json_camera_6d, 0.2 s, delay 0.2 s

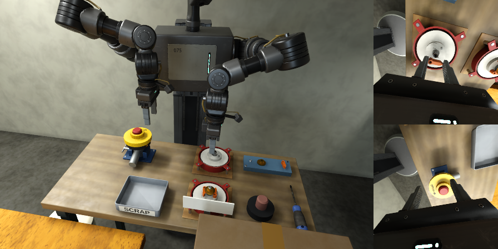R -137 -32 941, -2 83 56, -19 54 -82, 70. L 100 88 961, -1 83 56, -18 55 -82, 36. Base. Camera 1552, 2 -83 -56
{"right": {"position": [-0.137, -0.032, 0.941], "rotation": [0.981, 0.122, -0.151, -0.193, 0.545, -0.816], "gripper": 0.070}, "left": {"position": [0.100, 0.088, 0.961], "rotation": [0.984, 0.110, -0.137, -0.175, 0.549, -0.817], "gripper": 0.036}, "base": [0.000, 0.000, 0.000]}

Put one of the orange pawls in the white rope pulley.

{"right": {"position": [-0.136, -0.032, 0.941], "rotation": [0.981, 0.123, -0.150, -0.193, 0.545, -0.816], "gripper": 0.070}, "left": {"position": [0.092, 0.094, 0.966], "rotation": [0.984, 0.116, -0.135, -0.176, 0.547, -0.819], "gripper": 0.000}, "base": [0.000, 0.000, 0.000]}
